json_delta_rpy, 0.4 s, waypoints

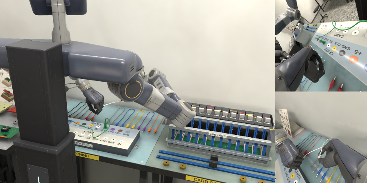R 511 -28 142, -42 63 -66, 89 43 -16, 0, tips 9 37 123, 17 55 126, 7 45 63, -10 43 56, -22 42 51. L 429 84 65, 15 -7 -99, 36 93 -1, 0, tips 18 -38 106, 19 -52 108, 6 -44 66, -10 -41 59, -21 -41 53. Base. Camera -829 -551 787, 88 28 -39, 31 -95 1

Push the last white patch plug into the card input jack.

{"right": {"position": {"x": -69.9, "y": 27.2, "z": 31.3}, "rotation": {"roll": -8.9, "pitch": -3.5, "yaw": 5.7}, "thumb": {"thumb_x": 9.3, "thumb_y": 28.0, "thumb_z": -12.4}, "index": {"index_x": 4.5, "index_y": -29.7, "index_z": -15.9}, "middle": {"middle_x": 0.0, "middle_y": 0.0, "middle_z": 0.7}, "ring": {"ring_x": -0.5, "ring_y": -0.4, "ring_z": 0.4}, "little": {"little_x": 0.6, "little_y": -0.5, "little_z": 0.1}}, "left": {"position": {"x": 15.5, "y": 20.9, "z": 17.8}, "rotation": {"roll": -4.4, "pitch": -12.0, "yaw": -10.2}, "thumb": {"thumb_x": 1.1, "thumb_y": -6.8, "thumb_z": -3.1}, "index": {"index_x": 1.2, "index_y": 6.1, "index_z": -4.1}, "middle": {"middle_x": 0.0, "middle_y": -1.0, "middle_z": -3.1}, "ring": {"ring_x": 0.0, "ring_y": -1.1, "ring_z": -2.2}, "little": {"little_x": -0.1, "little_y": -0.4, "little_z": -2.7}}}
